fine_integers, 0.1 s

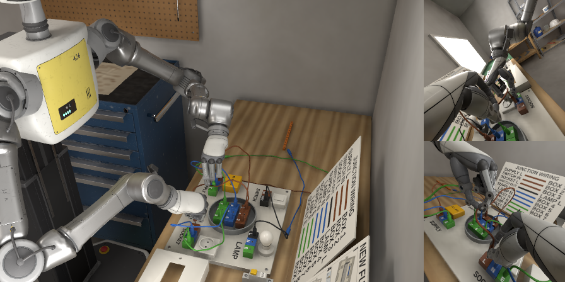R 518 -54 80, -10 32 -94, 93 37 3, 0, tips 17 39 134, 18 60 135, 7 49 68, -11 47 60. L 535 24 142, 7 -33 -94, -21 92 -34, 0, tips 19 -46 124, 19 -58 124, 7 -48 67, -11 -46 60. Base. Camera 912 -895 966, -30 77 -56, 94 35 -3
51841,-5441,8026,-15916,-23699,-3144,0,1664,3876,13372,1793,5969,13516,716,4853,6803,-1093,4681,6039,53547,2408,14219,-3355,30420,-5374,0,1873,-4570,12352,1925,-5773,12445,703,-4838,6733,-1066,-4615,6035,0,0,0

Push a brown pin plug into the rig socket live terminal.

51850,-5421,6970,-15863,-23683,-3146,56,2063,7469,11573,2481,2372,11414,714,4849,6786,-1092,4688,6039,53532,2400,14239,-3352,30423,-5363,31,2072,-6230,11492,2226,-4231,11578,702,-4841,6727,-1063,-4576,6045,4,-3,0
